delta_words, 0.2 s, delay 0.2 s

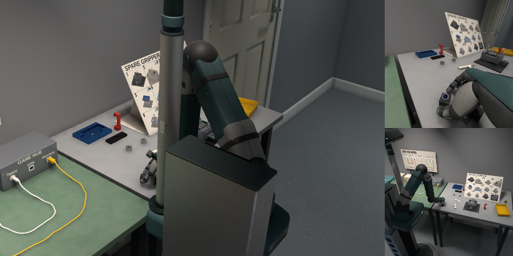R -108 994 1425, -60 80 5, 10 0 100, 25, tips 15 19 124, 15 74 126, 7 44 73. Base. Camera 1017, 3 49 87, 100 -6 0

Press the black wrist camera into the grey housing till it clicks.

R up 1 near 2 ccw 2 tipright 3 close 10t500507500i500492500m500500501
